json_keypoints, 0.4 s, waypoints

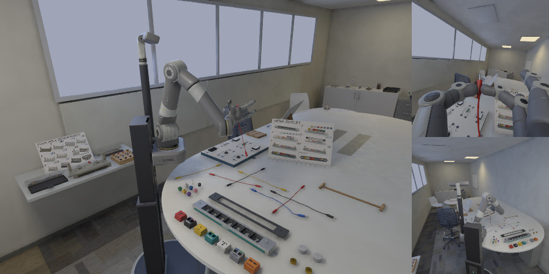R 495 -27 440, 46 87 16, 87 -48 9, 4, tips 0 -17 159, 30 94 176, 0 11 161, -30 94 176. Base. Camera 131 -1462 798, 11 93 -35, 99 -12 -2
{"arm": {"points": [439.5, -131.3, 420.5, 484.5, -20.9, 438.7, 505.3, -32.3, 440.8], "thumb": [0.0, -16.5, 158.6], "index": [30.3, 93.9, 176.5], "middle": [0.0, 10.6, 160.5], "ring": [-30.3, 94.3, 176.0]}, "base": [0.0, 0.0, 0.000]}

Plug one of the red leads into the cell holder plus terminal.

{"arm": {"points": [439.2, -129.5, 420.8, 486.0, -20.0, 439.2, 503.4, -29.6, 440.9], "thumb": [0.0, -9.2, 154.3], "index": [30.3, 94.6, 176.6], "middle": [0.0, -2.1, 152.5], "ring": [-30.3, 94.4, 175.9]}, "base": [16.8, -0.4, -0.052]}
